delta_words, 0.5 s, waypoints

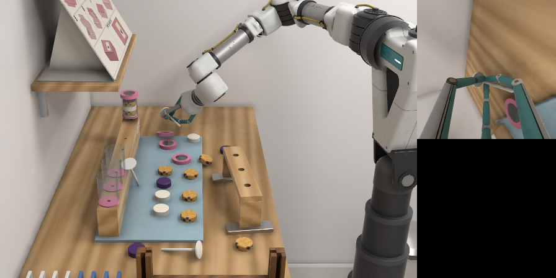R -122 829 1895, -49 61 62, -16 64 -75, 3, tips 0 -7 199, 4 2 199, -10 5 199. Base. Camera 868, 1 43 90, 100 -1 0

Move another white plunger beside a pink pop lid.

R left 1 down 7 away 2 tipaway 0 close 3t500506498i493496497m508493497 B500500500
